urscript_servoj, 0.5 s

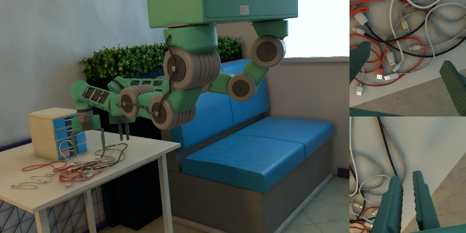R joints -18 37 50 5 143 113 29, 607 -34 828, 0 0 -100, -74 -67 0, 16. L joints -8 36 45 15 140 119 109, 633 142 837, 0 0 -100, -63 -78 0, 104. Torso joints 207. Base. Camera -613 1053 1279, 63 -75 -22, -77 -63 -8
servoj([-0.3220, 0.6498, 0.8770, 0.0879, 2.4944, 1.9716, 0.5146]) # right
rq_move(215) # right
servoj([-0.1472, 0.6303, 0.7935, 0.2626, 2.4375, 2.0782, 1.9033]) # left
rq_move(0) # left
set_torso([0.207])
set_base([0.000, 0.000, 0.0000])

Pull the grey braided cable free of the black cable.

servoj([-0.3306, 0.6612, 0.7695, 0.1431, 2.5236, 1.9137, 0.5544]) # right
servoj([-0.1350, 0.6290, 0.7226, 0.2488, 2.5057, 1.9517, 1.9593]) # left
set_torso([0.206])
